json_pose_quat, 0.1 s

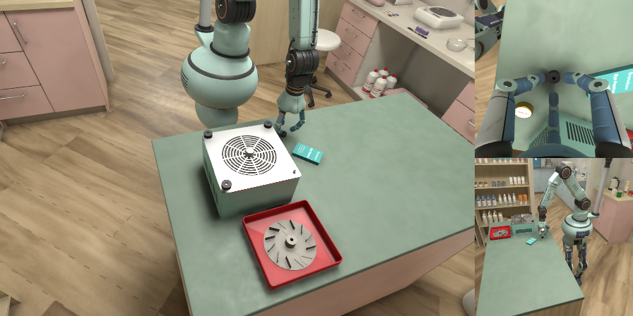R 52 -409 904, 0 0 -100, -5 -100 0, 35, tips 0 -26 147, 22 12 146, -22 12 146. Base. Camera -414 -1051 1560, 28 62 -74, 94 -34 7
{"arm": {"position": [0.052, -0.409, 0.904], "rotation": [0.001, 1.000, -0.027, -0.001], "gripper": 0.035, "thumb": [0.000, -0.026, 0.147], "index": [0.022, 0.012, 0.146], "middle": [-0.022, 0.012, 0.146]}, "base": [0.000, 0.000, 0.000]}

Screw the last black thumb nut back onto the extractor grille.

{"arm": {"position": [0.051, -0.410, 0.896], "index": [0.022, 0.013, 0.146]}}
